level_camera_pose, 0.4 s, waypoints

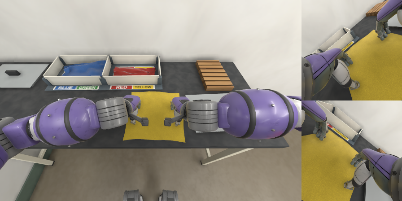R 106 448 241, 0 100 0, -5 0 100, 62, tips 15 9 125, 21 85 126, 4 86 125, -12 86 122. L -66 447 248, 0 100 1, -14 1 -99, 62, tips 15 -9 124, 21 -85 125, 4 -86 125, -12 -86 122. Base. Head 0 54. Camera 471, 0 81 58, 100 0 0
R527612310500600500495500600062t500500500i500500500m500500500r500500500 L484612312500600501486501401062t500500500i500500500m500500500r500500500 B500500500 E500500

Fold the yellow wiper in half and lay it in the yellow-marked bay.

R527613310500600501494499600063t500499500 L484613312500600500486500401062 B500501501
